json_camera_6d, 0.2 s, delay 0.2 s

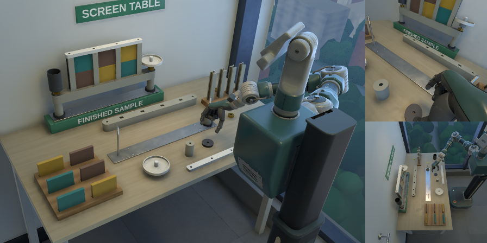R 114 18 1683, -32 90 31, -76 -43 48, 42, tips 15 8 125, 15 86 126, 6 43 74, -10 40 66, -21 39 59. Base. Camera 1073, 7 -81 -58
{"arm": {"position": [0.114, 0.018, 1.683], "rotation": [-0.567, 0.083, -0.819, -0.761, -0.434, 0.483], "gripper": 0.042, "thumb": [0.015, 0.008, 0.125], "index": [0.015, 0.086, 0.126], "middle": [0.006, 0.043, 0.074], "ring": [-0.010, 0.040, 0.066], "little": [-0.021, 0.039, 0.059]}, "base": [0.000, 0.000, 0.000]}

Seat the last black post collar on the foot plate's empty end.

{"arm": {"position": [0.111, 0.048, 1.688], "rotation": [-0.539, 0.088, -0.838, -0.783, -0.420, 0.459], "gripper": 0.042, "thumb": [0.015, 0.007, 0.124], "index": [0.015, 0.086, 0.126], "middle": [0.006, 0.043, 0.074], "ring": [-0.010, 0.040, 0.066], "little": [-0.021, 0.039, 0.060]}, "base": [0.000, 0.000, 0.000]}
